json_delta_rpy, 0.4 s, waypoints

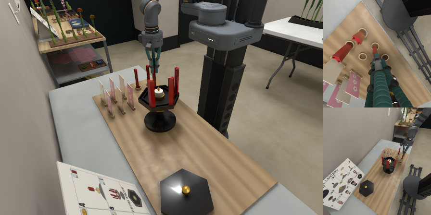R 393 -42 144, 0 0 -100, -100 -4 0, 12. Base. Camera 809 723 594, -39 -67 -63, -85 53 -3

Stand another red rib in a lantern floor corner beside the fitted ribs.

{"arm": {"position": {"x": 27.7, "y": 30.1, "z": 50.9}, "rotation": {"roll": 0.1, "pitch": -0.2, "yaw": 27.5}, "grip": 0.00}, "base": {"forward": -0.1, "left": 0.0, "turn_left": 0.0}}
